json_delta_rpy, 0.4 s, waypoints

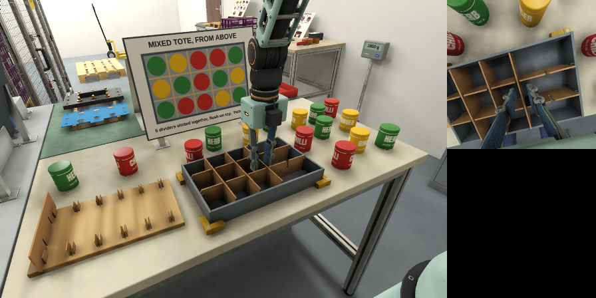R 502 -46 51, 0 0 -100, 6 -100 0, 28. Base. Camera 36 242 436, 79 -31 -53, -38 -92 -4

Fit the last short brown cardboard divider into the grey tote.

{"arm": {"position": {"x": -0.1, "y": 0.1, "z": 10.6}, "rotation": {"roll": 0.0, "pitch": -0.1, "yaw": 0.0}}}
